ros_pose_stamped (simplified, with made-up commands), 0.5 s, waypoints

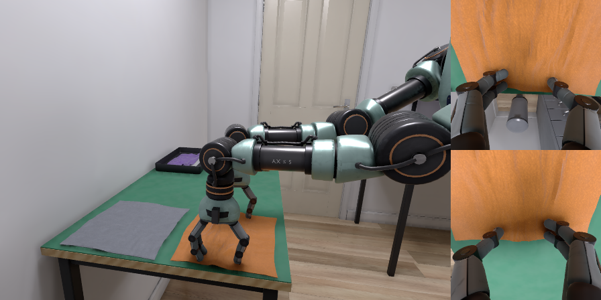R 646 -102 17, 1 0 -100, 100 -3 1, 67, tips 0 -46 146, 12 38 147, -12 38 146. L 654 102 17, 1 0 -100, -100 3 -1, 66, tips 0 45 146, 12 -37 147, -12 -39 147. Base. Camera 564 579 386, 16 -96 -24, -99 -17 2
right_pose: {position: {x: 0.6460, y: -0.1023, z: 0.0172}, orientation: {x: 0.716, y: 0.698, z: 0.005, w: 0.002}}
right_gripper: {position: 0.0669}
right_thumb: {thumb_x: 0.0000, thumb_y: -0.0461, thumb_z: 0.1459}
right_index: {index_x: 0.0115, index_y: 0.0377, index_z: 0.1469}
right_middle: {middle_x: -0.0115, middle_y: 0.0380, middle_z: 0.1465}
left_pose: {position: {x: 0.6539, y: 0.1019, z: 0.0171}, orientation: {x: -0.697, y: 0.717, z: -0.002, w: 0.005}}
left_gripper: {position: 0.0656}
left_thumb: {thumb_x: 0.0000, thumb_y: 0.0449, thumb_z: 0.1458}
left_index: {index_x: 0.0115, index_y: -0.0367, index_z: 0.1467}
left_middle: {middle_x: -0.0115, middle_y: -0.0389, middle_z: 0.1466}
base: {forward: 0.0000, left: 0.0000, turn_left: 0.000}

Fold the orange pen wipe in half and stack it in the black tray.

right_pose: {position: {x: 0.6453, y: -0.1022, z: 0.0131}, orientation: {x: 0.717, y: 0.698, z: 0.006, w: 0.008}}
right_gripper: {position: 0.0103}
right_thumb: {thumb_x: 0.0000, thumb_y: -0.0115, thumb_z: 0.1383}
right_index: {index_x: 0.0115, index_y: 0.0119, index_z: 0.1415}
right_middle: {middle_x: -0.0115, middle_y: 0.0115, middle_z: 0.1412}
left_pose: {position: {x: 0.6526, y: 0.1021, z: 0.0134}, orientation: {x: -0.697, y: 0.717, z: -0.005, w: 0.006}}
left_gripper: {position: 0.0093}
left_thumb: {thumb_x: 0.0000, thumb_y: 0.0099, thumb_z: 0.1376}
left_index: {index_x: 0.0115, index_y: -0.0119, index_z: 0.1412}
left_middle: {middle_x: -0.0115, middle_y: -0.0131, middle_z: 0.1412}
base: {forward: -0.0002, left: 0.0005, turn_left: 0.000}
